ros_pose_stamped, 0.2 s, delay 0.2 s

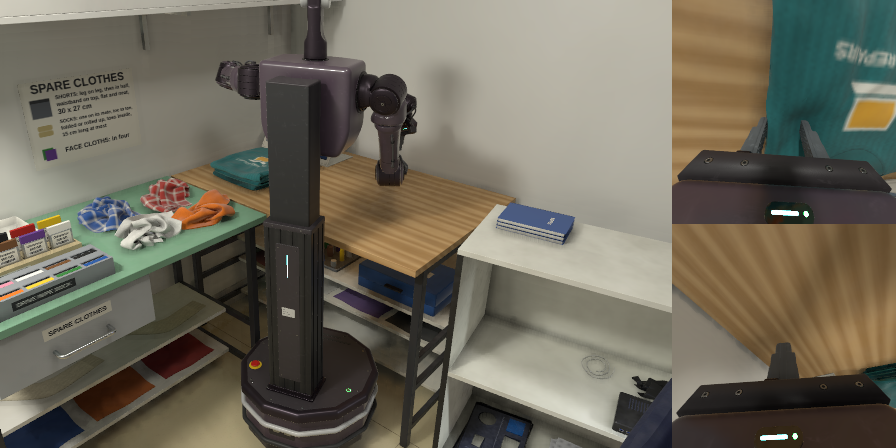R 552 -154 976, 31 14 -94, -69 72 -12, 0. L 494 297 857, 5 13 -99, 31 94 14, 46. Base. Camera -1543 -659 1661, 85 31 -43, 35 -94 2
right_pose: {position: {x: 0.5516, y: -0.1537, z: 0.9763}, orientation: {x: -0.376, y: 0.910, z: 0.007, w: 0.174}}
right_gripper: {position: 0.0000}
left_pose: {position: {x: 0.4935, y: 0.2974, z: 0.8566}, orientation: {x: 0.157, y: 0.985, z: 0.067, w: 0.013}}
left_gripper: {position: 0.0457}
base: {forward: 0.0000, left: 0.0000, turn_left: 0.000}

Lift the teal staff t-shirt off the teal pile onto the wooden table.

right_pose: {position: {x: 0.5520, y: -0.1533, z: 0.9763}, orientation: {x: -0.376, y: 0.910, z: 0.007, w: 0.174}}
right_gripper: {position: 0.0005}
left_pose: {position: {x: 0.4953, y: 0.3035, z: 0.8560}, orientation: {x: 0.157, y: 0.984, z: 0.087, w: 0.017}}
left_gripper: {position: 0.0269}
